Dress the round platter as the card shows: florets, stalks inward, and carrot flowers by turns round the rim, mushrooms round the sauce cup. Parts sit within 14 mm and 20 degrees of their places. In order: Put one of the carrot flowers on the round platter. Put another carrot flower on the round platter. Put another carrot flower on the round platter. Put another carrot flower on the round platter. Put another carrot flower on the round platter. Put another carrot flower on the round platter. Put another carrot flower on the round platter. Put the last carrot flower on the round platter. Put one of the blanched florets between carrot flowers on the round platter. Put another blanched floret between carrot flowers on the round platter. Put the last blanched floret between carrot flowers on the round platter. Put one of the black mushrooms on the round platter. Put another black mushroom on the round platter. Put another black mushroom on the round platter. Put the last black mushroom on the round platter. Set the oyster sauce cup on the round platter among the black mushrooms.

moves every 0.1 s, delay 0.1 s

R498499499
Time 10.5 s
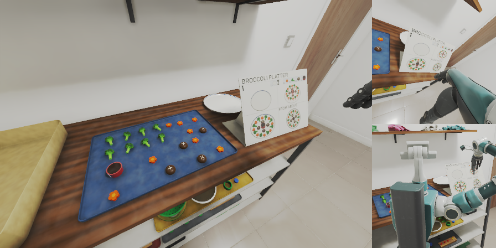C538 R590538302499600500530501595096t515488623i521606624m504606625r487607622l472604602e602511201 E517538

R499499499
R501499498500501499500
R504499495500502498500
R506499492500503498500e499502492
R509499489500504498500e498501489
R513499487500505497500e497501487
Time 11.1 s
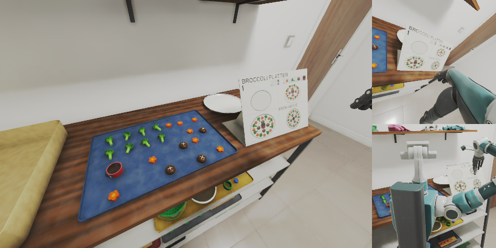C538 R593538300501600499533500594096t515488623i521606624m504606625r487607622l472604602e602511199 E517538

R516499484500506496500e496503484
R519499480500508495500e495504482
R521499476499509495500e495505479
R523500473499510495500e494505478
R524501470500511495500e493507475
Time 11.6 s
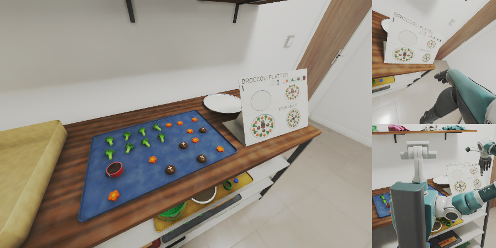C538 R603538290508600498545498589096t515488623i521606624m504606625r487607622l472604602e599512191 E517538

R525502467500511495500e493510474
R525503465500512496500e492512473
R525505463500513496500e492514473
R525507461500513497500
R524510460500513498500
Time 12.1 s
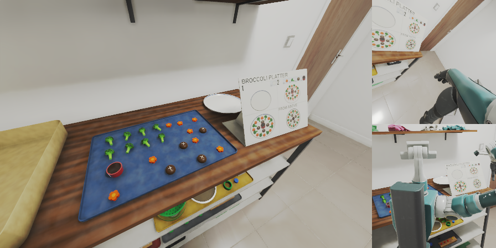C538 R617540272515599497563493577096t515488623i521606624m504606625r487607622l472604602e595517177 E517538

R522514460500513499500e492522474
R519516461500512499500e493525475
R517519463500511500500e494528477
R515522465501511501500e494529480
R513524468501511502500e494531480
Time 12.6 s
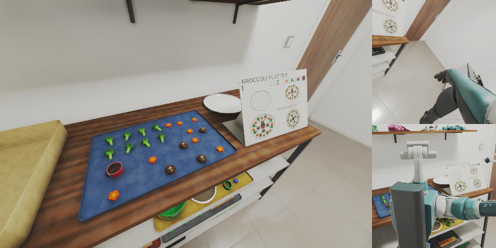C538 R629550250514599495580491560096t515488623i521606624m504606625r487607622l472604602e590533161 E517538

R510525472501510503500e496531484
R507527475501508503500e496533486
R505528480501507503500e497532489
R503527483501506503500e497530492
R501526488501505503500e498531493
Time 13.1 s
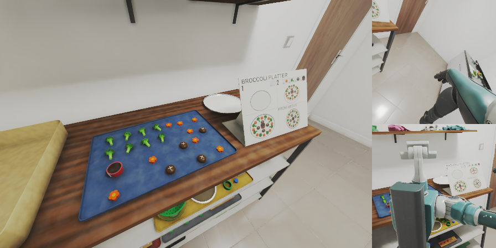C538 R633562239509600496588494548096t515488623i521606624m504606625r487607622l472604602e588547155 E517538

R500525491501504503500e499528497
R499523494501504503500e500527498
R498521496501503503500
R497518499501502503500e500522501
R497516500501501503500e502524502
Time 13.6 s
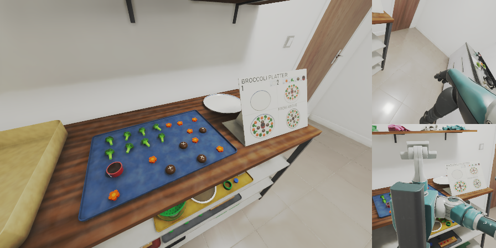C538 R633574234503600498591498542096t515488623i521606624m504606625r487607622l472604602e587560152 E517538

R498513501501501502500e502520503
R497510502e500512501
R497507502500501501500e500508500
R498504501e500507500
R499502501e500504500
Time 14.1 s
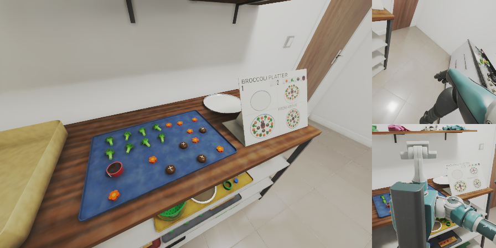C538 R632580235500600500592500540096t515488623i521606624m504606625r487607622l472604602e588569153 E517538

hold
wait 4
R498499501
hold
hold
hold
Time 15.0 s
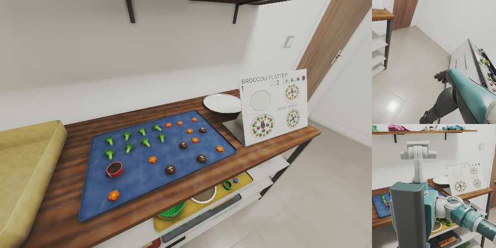C538 R632581235500600500592500540096t515488623i521606624m504606625r487607622l472604602e588570153 E517538

R499498501
R499494501e500495500
R499489501e499489499
R499484501e499483499
R499480501e499481499
R499475501e500479500
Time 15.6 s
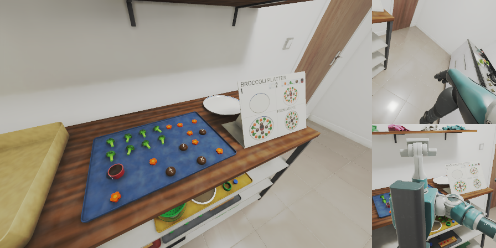C538 R632580235500600500592500540096t515488623i521606624m504606625r487607622l472604602e588569154 E517538

R499471501e501476501
R499473500e500476500
R499475500e499476499
R499476501e499477499
R499477501e499477499
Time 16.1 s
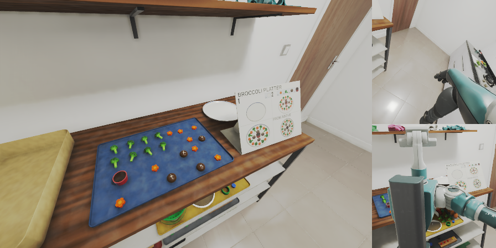C538 R632579235500600500592500540096t515488623i521606624m504606625r487607622l472604602e589568154 E517538

R499476501e499477499
R499476501e499477499
R499476501e499477499
R499477501e499478499
R499475501e499477499
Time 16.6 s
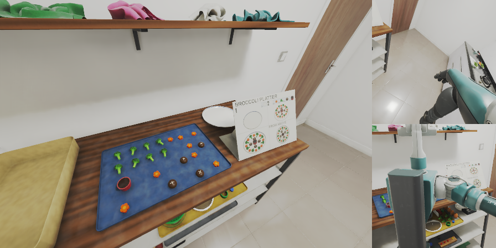C538 R632579235500600500592500540096t515488623i521606624m504606625r487607622l472604602e589568154 E517538

R499476501e499477499
R499476501e499477499
R499477501e499478499
R499476500e499477499
R499477501e499478499
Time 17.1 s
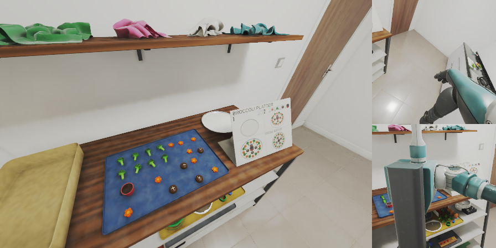C538 R632579235500600500592500540096t515488623i521606624m504606625r487607622l472604602e589568154 E517538

R499477501e499478499
R499479501e498478499
R499482501e496479497
R499487501e498486498
R499493501e499492499
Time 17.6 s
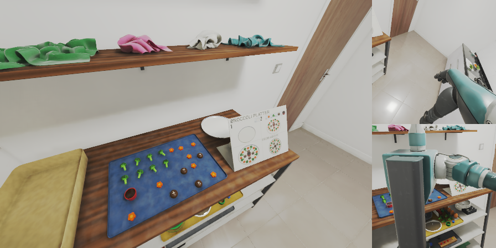C538 R632580235500600500592500540096t515488623i521606624m504606625r487607622l472604602e588569154 E517538

hold
hold
hold
B500500501
B499498505
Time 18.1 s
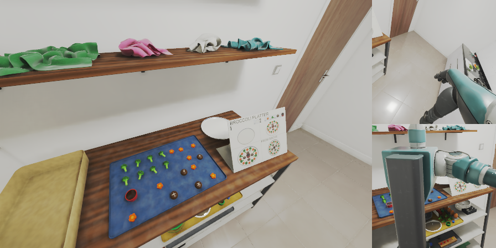C538 R632581235500600500592500540096t515488623i521606624m504606625r487607622l472604602e588569154 E517538

B498496510
B497494516
B497492521
B496490527
B495488532
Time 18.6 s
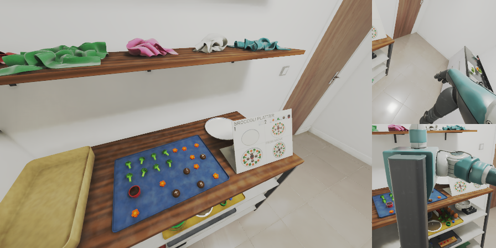C538 R632581235500600500592500540096t515488623i521606624m504606625r487607622l472604602e588569154 E517538

B494487537
B494485542
B494483547
B493481551
R499500501 B492479556
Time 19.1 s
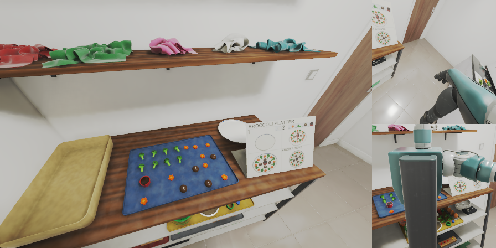C538 R632581235500600500592500540096t515488623i521606624m504606625r487607622l472604602e586569153 E517538

B491477560
B491476564
B490475567
B490474571
B490472575
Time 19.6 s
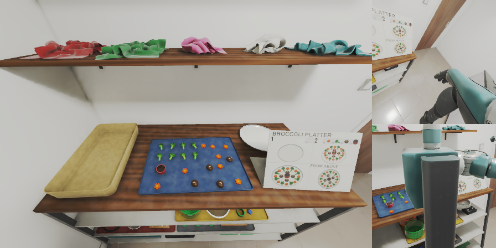C538 R632581235500600500592500540096t515488623i521606624m504606625r487607622l472604602e588569154 E517538

B490471578
B489470580
B489469582
B489469584
B488468586
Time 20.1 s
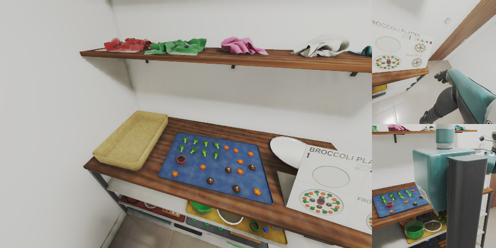C538 R632581235500600500592500540096t515488623i521606624m504606625r487607622l472604602e588569154 E517538

B488468587
B488467589
B489467589
B488466590
B488466589
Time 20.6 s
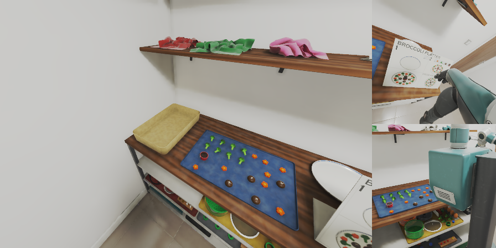C538 R632581235500600500592500540096t515488623i521606624m504606625r487607622l472604602e588569154 E517538

B488466589
B488467588
B489468587
B489468586
B489469584
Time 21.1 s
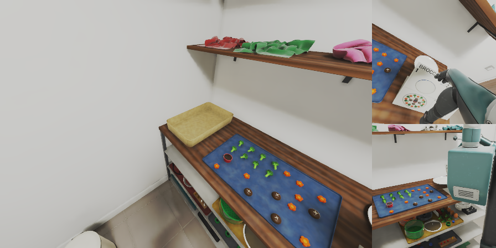C538 R632581235500600500592500540096t515488623i521606624m504606625r487607622l472604602e584569152 E517538

B489469583
B489470580
B489471577
B490473574
B490474571
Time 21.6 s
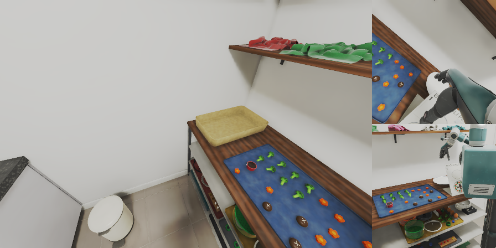C538 R632581235500600500592500540096t515488623i521606624m504606625r487607622l472604602e585569152 E517538

B490475568
B491476564
B492478560
B492479555
B492481551
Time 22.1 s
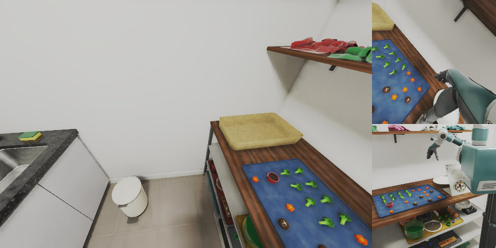C538 R632581235500600500592500540096t515488623i521606624m504606625r487607622l472604602e588569154 E517538

B493483547
B494485542
B494487537
B495488531
B496490526
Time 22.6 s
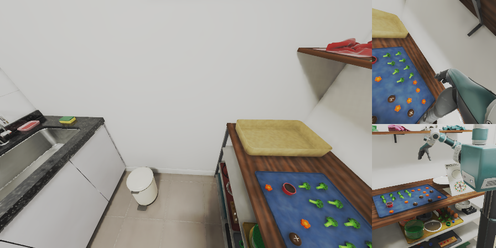C538 R632581235500600500592500540096t515488623i521606624m504606625r487607622l472604602e586569153 E517538

B497492521
B498495516
B498496510
B499498505
hold
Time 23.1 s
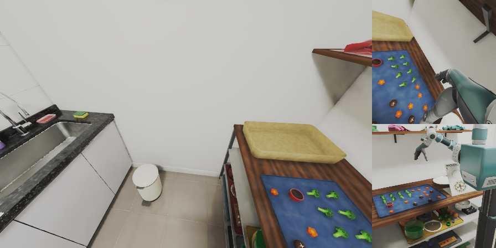C538 R632581235500600500592500540096t515488623i521606624m504606625r487607622l472604602e588569154 E517538

hold
hold
hold
Ri498500500m500487500r500495501
Ri496500500m500461491r500472499l501485506
Ri495500500m501443468r501440477l505454502
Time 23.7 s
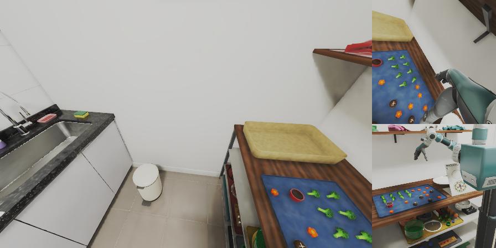C538 R632581235500600500592500540096t515488623i520606624m504599625r488604622l472604602e588569154 E517538

Rm502453454r502441452l507437478
Ri498500500m502477460r505466447l506452454
Rr503492467l504481457
Rm501499492r500500489
Rr500500498l501500496
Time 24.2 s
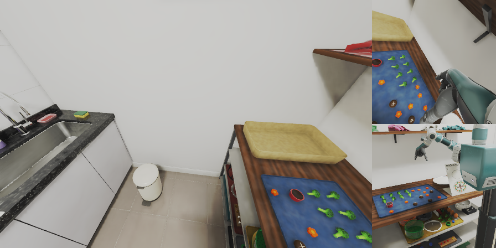C538 R632581235500600500592500540071t515488623i516605624m506544576r491540568l478538564e588569154 E517538

R500501501500501500500t500504501i500496501m500500499r499500499l501500498
R502504500500504500500t500510501i500490501
R506510499500509499500t500511501i500489501r500500499l500501498
R511517497500515499500t500513500i500487500
R516523496500522500500t500512500i500487500
